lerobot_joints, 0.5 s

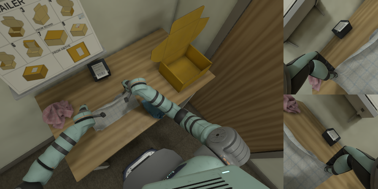R joints 35 16 -14 102 44 -110 61, 547 -163 111, 0 -1 -100, 100 0 0, 0, tips 11 30 105, 14 42 105, 2 41 106. L joints 71 43 -72 98 63 -84 100, 551 88 111, 0 0 -100, -100 4 0, 0, tips 11 -29 105, 14 -41 105, 4 -41 106. Torso joints 261. Base. Camera 196 24 897, 32 -28 -91, -60 -80 3
{"right_j1.pos": 34.8, "right_j2.pos": 15.9, "right_j3.pos": -13.9, "right_j4.pos": 102.3, "right_j5.pos": 44.1, "right_j6.pos": -110.2, "right_j7.pos": 61.0, "right_grip.pos": 0, "right_thumb_x.pos": 10.7, "right_thumb_y.pos": 30.4, "right_thumb_z.pos": 105.1, "right_index_x.pos": 14.2, "right_index_y.pos": 42.3, "right_index_z.pos": 105.3, "right_middle_x.pos": 2.5, "right_middle_y.pos": 41.4, "right_middle_z.pos": 105.8, "left_j1.pos": 70.9, "left_j2.pos": 42.5, "left_j3.pos": -71.8, "left_j4.pos": 98.3, "left_j5.pos": 63.0, "left_j6.pos": -84.5, "left_j7.pos": 99.8, "left_grip.pos": 0, "left_thumb_x.pos": 11.2, "left_thumb_y.pos": -29.1, "left_thumb_z.pos": 105.5, "left_index_x.pos": 14.4, "left_index_y.pos": -40.7, "left_index_z.pos": 104.8, "left_middle_x.pos": 3.8, "left_middle_y.pos": -40.9, "left_middle_z.pos": 106.4, "t1.pos": 260.5, "forward.pos": 0.0, "left.pos": 0.0, "turn_left.pos": 0.0}

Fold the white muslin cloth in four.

{"right_j1.pos": 38.9, "right_j2.pos": 15.1, "right_j3.pos": -10.8, "right_j4.pos": 104.7, "right_j5.pos": 50.5, "right_j6.pos": -120.1, "right_j7.pos": 64.0, "right_grip.pos": 0, "right_thumb_x.pos": 14.2, "right_thumb_y.pos": 47.3, "right_thumb_z.pos": 99.0, "right_index_x.pos": 16.3, "right_index_y.pos": 31.1, "right_index_z.pos": 100.9, "right_middle_x.pos": 3.4, "right_middle_y.pos": 37.0, "right_middle_z.pos": 103.6, "left_j1.pos": 74.8, "left_j2.pos": 44.5, "left_j3.pos": -69.7, "left_j4.pos": 100.9, "left_j5.pos": 69.7, "left_j6.pos": -89.0, "left_j7.pos": 100.4, "left_grip.pos": 0, "left_thumb_x.pos": 14.3, "left_thumb_y.pos": -47.5, "left_thumb_z.pos": 99.5, "left_index_x.pos": 15.9, "left_index_y.pos": -30.1, "left_index_z.pos": 100.5, "left_middle_x.pos": 4.1, "left_middle_y.pos": -34.4, "left_middle_z.pos": 103.0, "t1.pos": 261.0, "forward.pos": 0.0, "left.pos": 0.1, "turn_left.pos": 0.0}
